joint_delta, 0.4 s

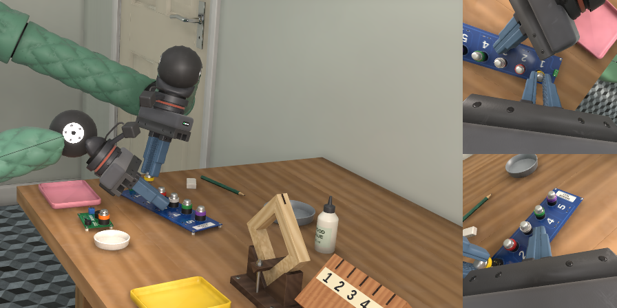R joints 58 2 -64 86 -145 57 22, 843 351 21, 52 63 -58, 77 -63 0, 0. L joints 47 54 -33 104 -97 100 -42, 758 379 58, 5 -31 -95, -98 -18 0, 12. Torso joints 511. Camera 1938 -394 523, -74 61 -29, 62 78 7

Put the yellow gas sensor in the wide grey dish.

R500498496491505505497501 L520495500480504513496488 T499
